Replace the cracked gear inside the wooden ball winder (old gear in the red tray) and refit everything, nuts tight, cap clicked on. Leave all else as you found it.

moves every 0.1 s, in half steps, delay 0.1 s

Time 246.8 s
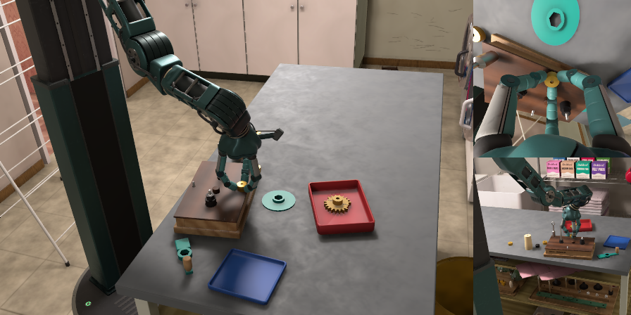C532 R491671496498600500459499409021t500481652i516509651m484509652e443598527

R499500499499616499500i490493495m509491494
R499500499499616499500i490493495m509491495
R499500499497616497500i491493495m509491495
R499500499497616497500i491493495m509491495
R499500499497610497500t500510496i491493495m509490494
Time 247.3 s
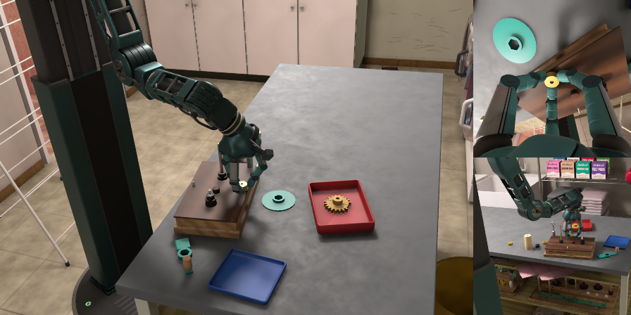C532 R490671496498600501401498490021t500481652i516509651m484509652e430609541

R499500499496604499500i491493495m509490494
R500498500496576499500i491493495m509490494
R500498500497536497500i491493495m509490494
Ri491493495m509490494
Ri491493495m509490494
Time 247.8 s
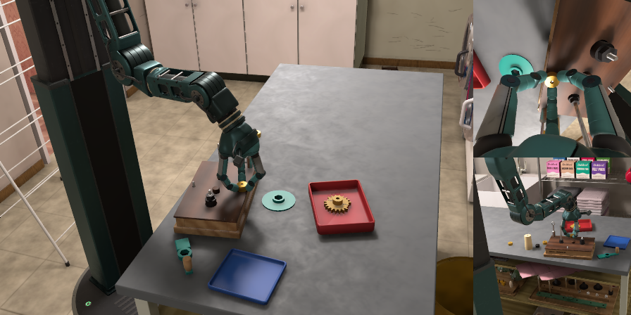C532 R491671496500600501414499551021t500481652i516509651m483510652e426611549

Ri492493495m509491494
Rt500504498i496497498m504495498
R500500500t500499500i500500501m500500501
R500500500500490500500i501500500m499500500
R500500500500474500500t500498500i501501500m499501500
R499502499500446500500t500498500i502501499m498501499
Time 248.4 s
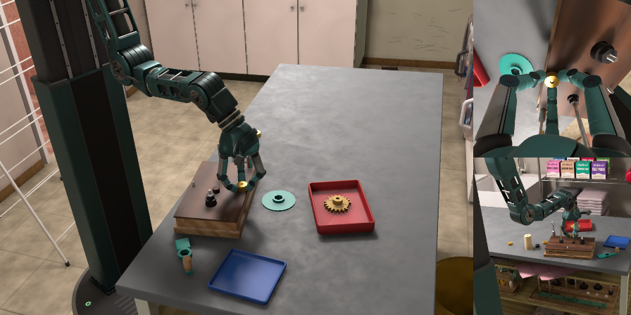C532 R490671496500600500412500547024t500479652i517510652m482510652e426612549

R499502499500418500500t500498500
R501500499500398500500i502501500
R501498499500388500500
R501498499501386499500t500499500i502501501m499501501
R501498499501386499500m498501501
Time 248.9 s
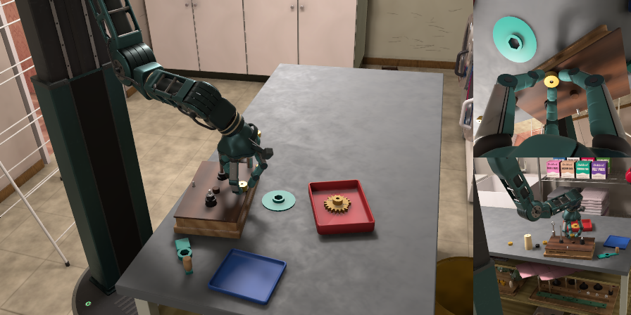C532 R490671496499600500406499466029t500477652i519511652m480511652e429609541

R501498496500386500500t500498501i502501501
R501500499500386500500t500499500
R501500501501386501500t500499500
R501500501501386501500
R501498499500386500500
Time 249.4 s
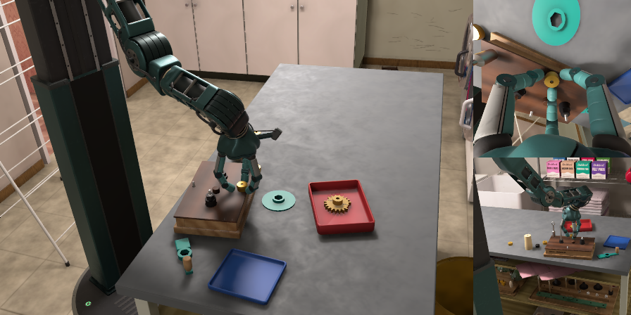C532 R490671496500600499481499402032t500475652i521512653m479512652e442598527

R500498500500386500500
R501498501501386501500
R501498501501386501500
R501500501500386500500
R500502503500386500500
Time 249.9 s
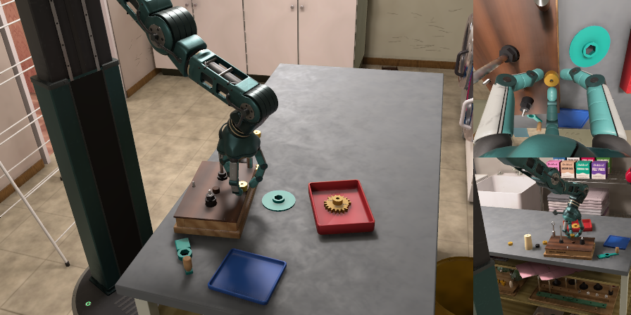C532 R491671496500600500575500434032t500475652i521512653m479512652e458584521

R499500501500386500500
R499498501499386501500
R499500501499386501500
R499502501499386501500
R499500501500388500500
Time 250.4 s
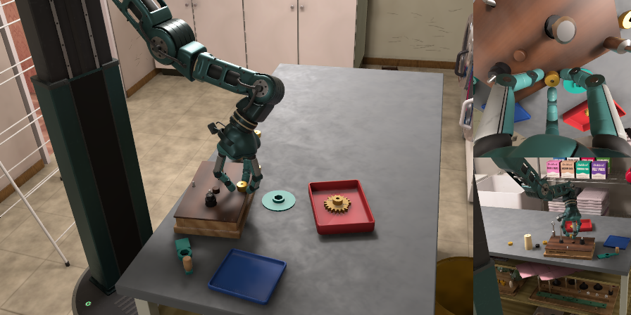C532 R491671496500600500595500532032t500475652i521512653m479512652e455594534

R499500501500386500500
R499500501500386500500
R499500501500386500500
R499500501500386500500
R497502500499386499500
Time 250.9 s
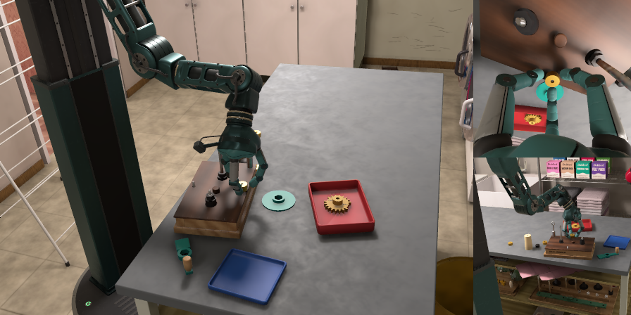C532 R491671496500600501520499598033t500475652i521512653m479512652e440607546

R497502500499390499500
R499500499499396499500
R500498497499412499500
R500500497499448499500
hold
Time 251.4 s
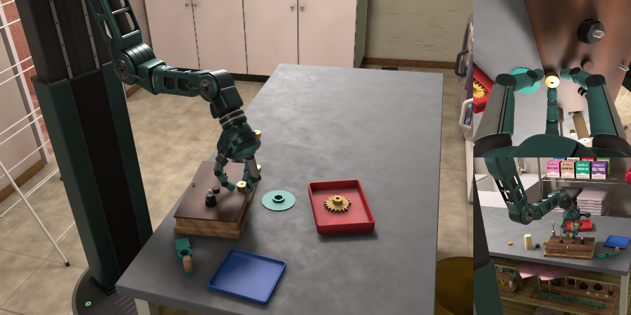C532 R491671496500600500436500577033t500475652i521512653m479512652e427611550

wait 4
R499500501
hold
R499500501
hold
hold
Rt500501500i499499500m501500500
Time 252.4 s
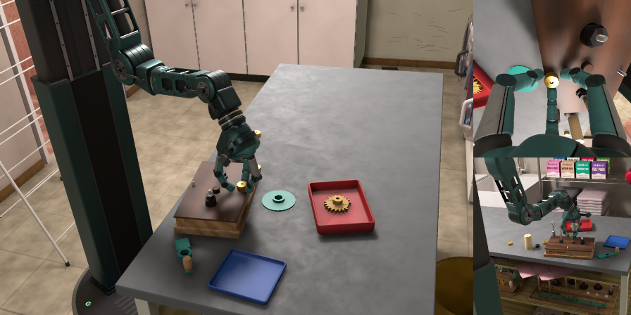C532 R490671496500600500434500575033t500475652i521512653m479512652e427612550

R501500501501504501500t500505500i495497500m504498500
R501500501500516500500
R500500500500534500500t500505500i495497500m504498500
R499502501500564500500t500501500i498499499m501499500
R500504500501592501500t500504498i495497497m505497497
R501504501500608500500t500508496i491495495m509495495
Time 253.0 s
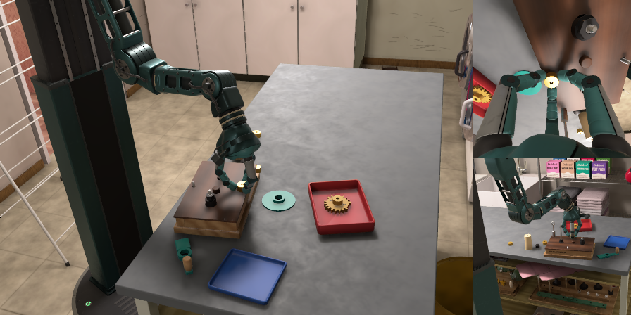C532 R490671496500600500456500590024t500479653i516510653m482510653e429611550

R503502500500614500500t500511495i488493493m513493493
R501500499500614500500
R501500499499614501500
R501500499499614501500i490494495
R501500499500614500500
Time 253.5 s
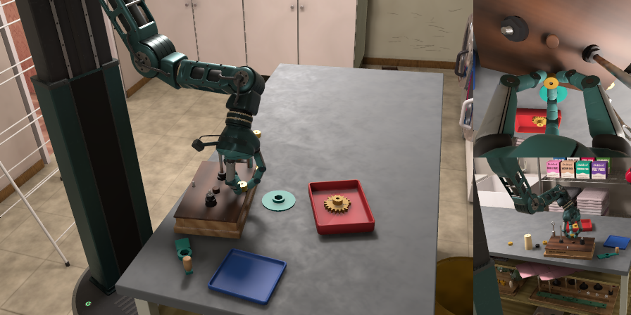C532 R490672497500600500553500585020t500480652i514508651m483510651e443605544

R500500497501616499500
R500500497503616500500
R500500497503614500500
R497500497503614500500
R497498497501616499500
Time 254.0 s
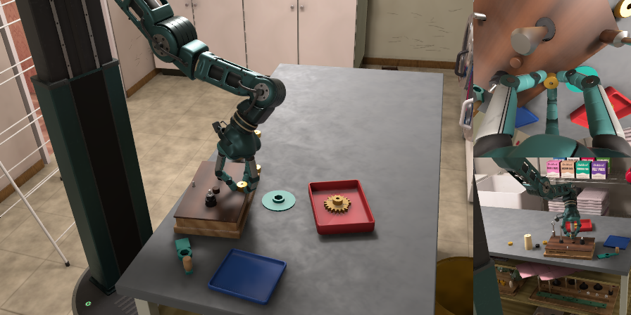C532 R491672497500600499600500498020t500480652i514508651m483510651e457591531

R497498497501616499500
R496500499501616499500
R496500499501616499500
R497500500501616499500
R497500500501616499500
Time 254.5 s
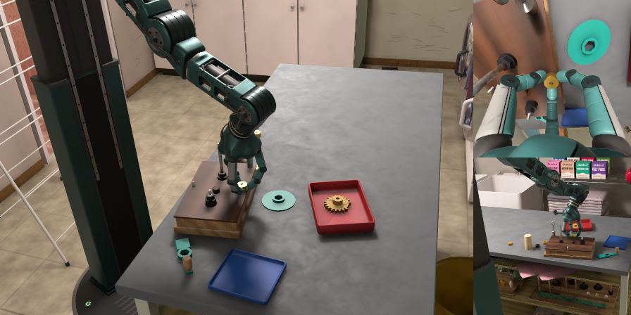C532 R491672496499600499549499413020t500480652i515509651m484510651e455586522

R496500501500616497500
R496500501500616497500
R496500501500616497500
R497500503500616497500
R497500503500616497500
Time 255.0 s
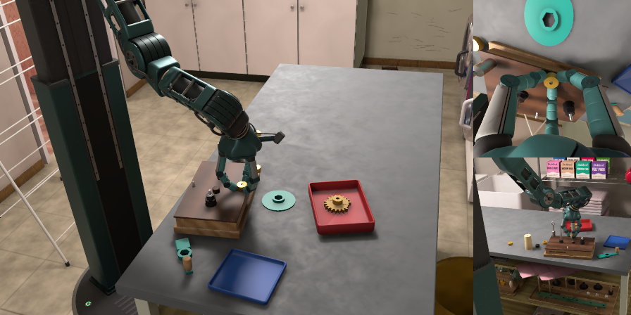C532 R491672496498600499450499414020t500480652i515509651m484509651e440601529

R497500503499616496500
R497500503499616496500
R499500504499616499500
R500498503499612499500i489493494m510493495
R500498503497604497500
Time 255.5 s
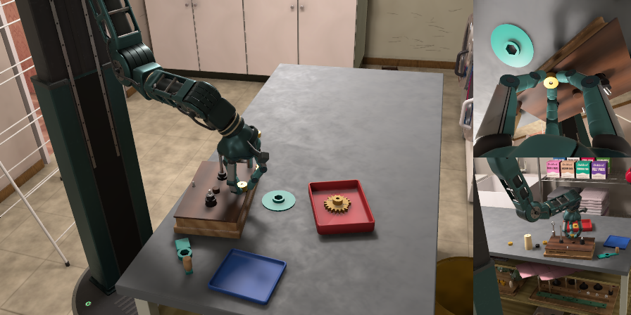C532 R490672496498600501400498500020t500480652i515508651m484509651e428610543

R501498501497576497500
R503498503497536497500
hold
hold
Ri491493495m510493495
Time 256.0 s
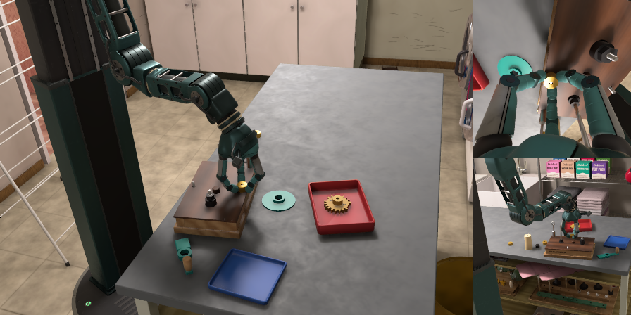C532 R490672496499600500414499552020t500480652i514508651m484509651e426612549

Rt500505498i495497498m505497498
R501498501501496499500t500499500i500500501m500500501
R501496501501482499500i501500500m499500500
R501494501499464499500t500499500i501501500m499501500
R501496501499434499500t500498500i501501499m498501499
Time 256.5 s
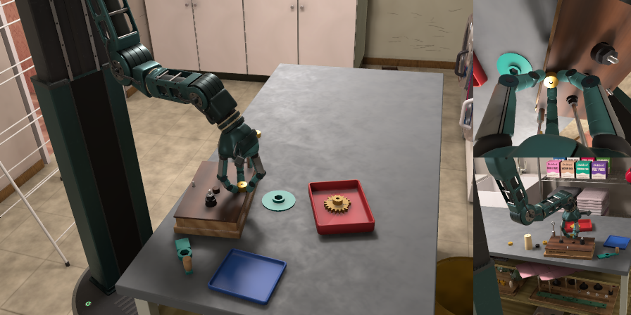C532 R490672496499600500410499544024t500478652i516509652m483510652e426612549

R501498499500408500500i501501499
R501498499501392499500t500498500m498501500
R503498497501388499500t500500499i500500499
R501500496500386500500i500500499
R503500497500386500500
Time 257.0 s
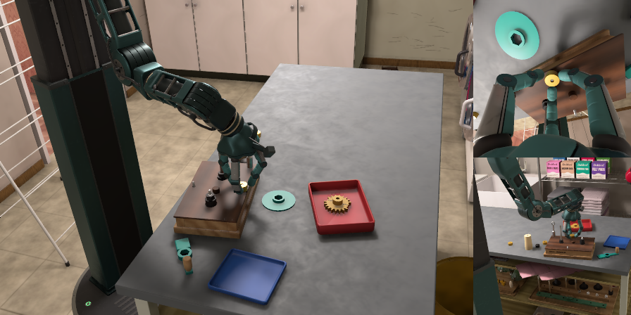C532 R490671496500600500409500459029t500476652i519511652m481511652e430608540

R501500499500386500500
R500498500500386500500t500499501i502501501m499501501
R500498500501386501500i503502501
R500500500501386501500i502501501m499501500
R501500501501386501500i502501501
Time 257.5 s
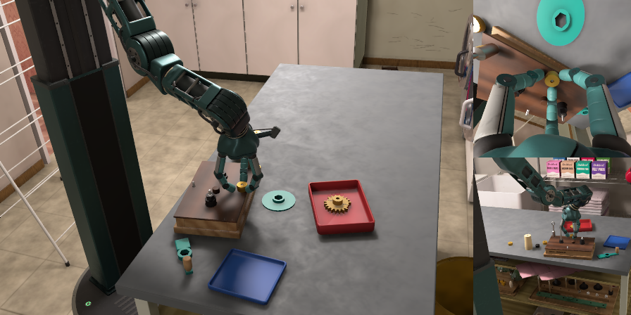C532 R490671496500600499489499401031t500475652i520512652m480512652e443597526

R501500501500386500500m499501500
R501498501500386500500
R500498503501386501500
R501498501501386501500
R500500500500386500500
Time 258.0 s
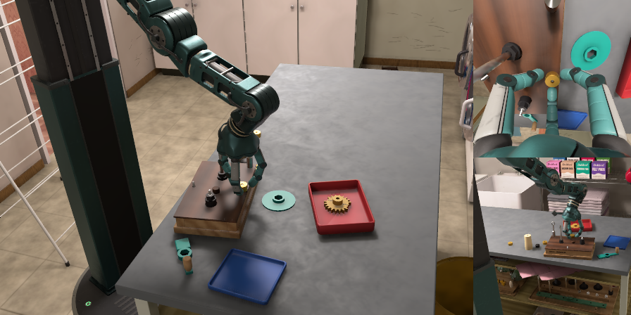C532 R490671496500600500581500441032t500475652i521512653m479512652e458585523

R499500501500388500500
R499500501499386501500
R500500500497386500500
R499502501500386500500
R499502501500386500500
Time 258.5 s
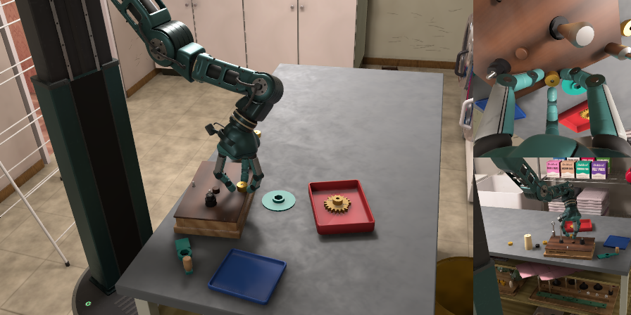C532 R491671496500600500592500539033t500475652i521512653m479512652e454595535

R499500501500386500500
R499500501500386500500
R499500501500388500500
R499500501499388499500
R497500500499386499500
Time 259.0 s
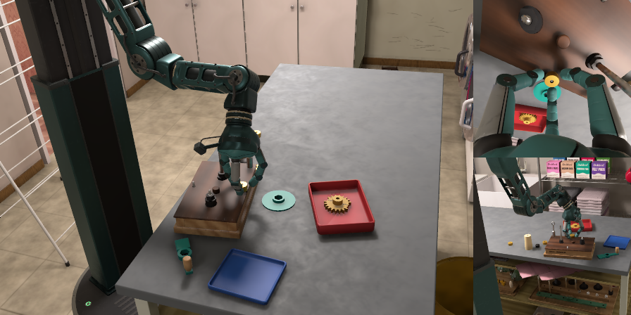C532 R491671496500600501513499599033t500475652i521512653m479512652e438607547

R497500500499390499500
R499500499500396500500
R500500497499426499500
R501500496499466499500
hold
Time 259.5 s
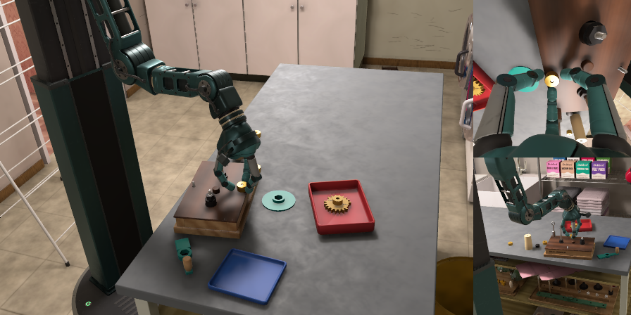C532 R491671496500600500435500576033t500475652i521512653m479512652e427612550

hold
R499500501500502500500t500501500i499499500m501500500
R499500501500504500500t500505500i496497500m504498500
R499500501500516500500
R500502500500534500500t500505500i495497500m504498500
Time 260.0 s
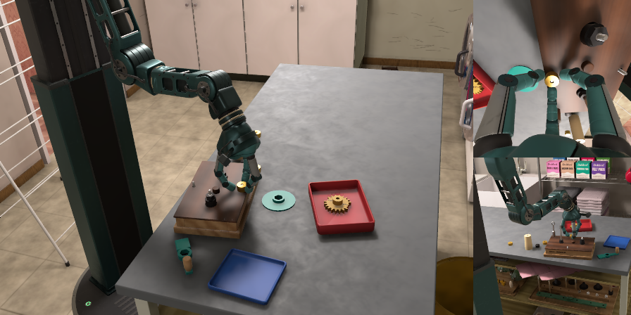C532 R490671496500600500436500577028t500478652i519511653m480511652e427612550

R500502500501564501500t500501500i499499500m501500500
R499504501501592501500t500504498i495497498m504497498
R501504501500608500500t500508496i491495495m510494495
R503502500499614501500t500511495i487493493m513492493
R503500500499614501500i489494494
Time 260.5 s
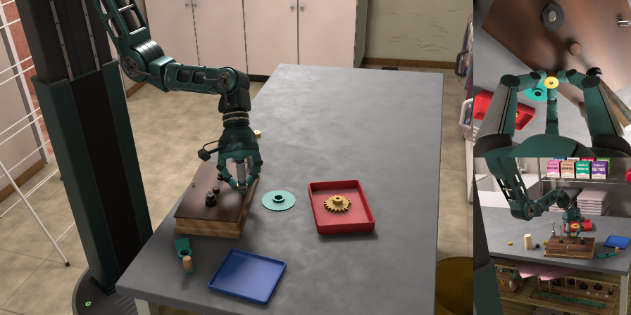C532 R490672496500600500503500600021t500480652i515509652m483510652e433610549

R501500499500614500500m512493494
R501500499500614500500
R501500499500616500500
R500500497500614500500
R500500497500614500500
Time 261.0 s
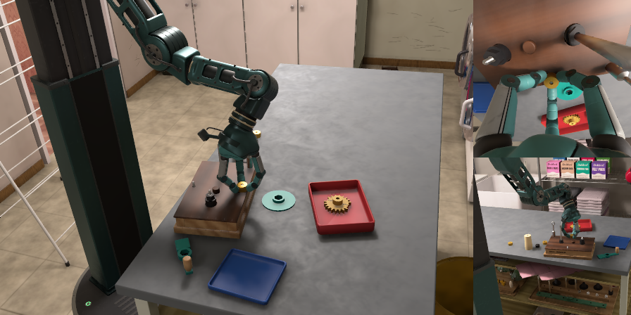C532 R491672497500600499588500547020t500481652i515509651m483510652e450600540

R500500497503614500500
R499500499503616500500
R499500499501616499500
R499500499501616499500
R499500499501616499500
